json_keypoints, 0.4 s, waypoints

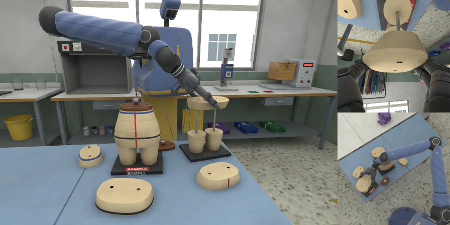R 744 -70 253, 0 73 -69, -100 4 5, 112, tips 0 -69 177, 15 64 178, -15 67 178. Base. Camera 1450 -513 445, -90 34 -29, 35 94 0
{"arm": {"points": [743.8, -157.5, 335.8, 809.6, -73.3, 250.1, 677.9, -67.4, 256.5], "thumb": [0.0, -69.0, 176.6], "index": [15.2, 63.5, 178.3], "middle": [-15.2, 67.3, 178.2]}, "base": [0.0, 0.0, 0.000]}

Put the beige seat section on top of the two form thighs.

{"arm": {"points": [742.8, -157.2, 262.2, 801.9, -72.7, 176.9, 684.1, -67.2, 182.6], "thumb": [0.0, -47.1, 178.0], "index": [15.2, 42.2, 178.2], "middle": [-15.2, 43.7, 178.2]}, "base": [-0.3, -0.2, 0.000]}
